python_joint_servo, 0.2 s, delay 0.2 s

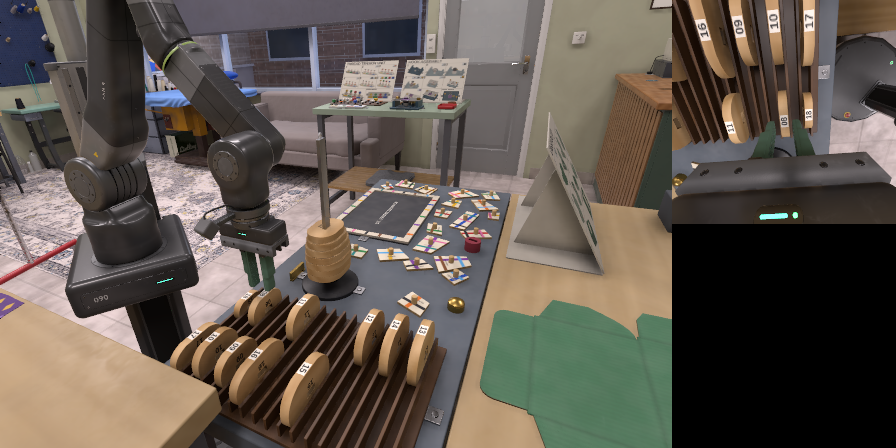R joints -39 35 101 1 43 -86, 427 219 87, 1 1 -100, -82 -57 -1, 24. Torso joints 432. Base. Camera 998 94 464, -81 40 -43, 46 89 -5
arm.servo_j([-0.688, 0.608, 1.766, 0.009, 0.754, -1.498])
arm.gripper.move(0.024)
torso.move(0.432)
base.move(0.000, 0.000, 0.000)

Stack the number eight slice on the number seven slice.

arm.servo_j([-0.687, 0.623, 1.759, 0.001, 0.761, -1.497])
